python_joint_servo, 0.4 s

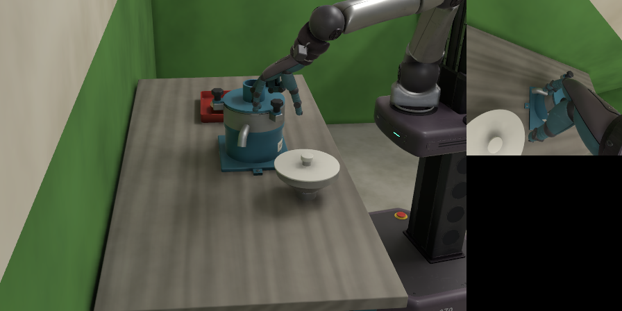R joints -67 34 -55 75 -2 65 61, 565 215 205, -5 3 -100, 78 -62 -6, 91, tips 15 -6 124, 24 100 125, 6 99 125, -10 41 64, -22 39 59. Torso joints 490. Base. Camera 996 1455 784, -22 -85 -48, -97 25 0
arm.servo_j([-1.164, 0.594, -0.954, 1.316, -0.031, 1.134, 1.057])
arm.gripper.move(0.091)
arm.move_thumb(0.015, -0.006, 0.124)
arm.move_index(0.024, 0.100, 0.125)
arm.move_middle(0.006, 0.099, 0.125)
arm.move_ring(-0.010, 0.041, 0.064)
arm.move_little(-0.022, 0.039, 0.059)
torso.move(0.490)
base.move(0.000, 0.000, 0.000)

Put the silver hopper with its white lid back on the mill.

arm.servo_j([-0.851, 0.632, -0.616, 1.147, 0.204, 1.157, 0.472])
arm.move_thumb(0.015, -0.007, 0.124)
arm.move_index(0.024, 0.099, 0.125)
arm.move_middle(0.006, 0.100, 0.125)
arm.move_ring(-0.010, 0.040, 0.066)
arm.move_little(-0.021, 0.040, 0.059)
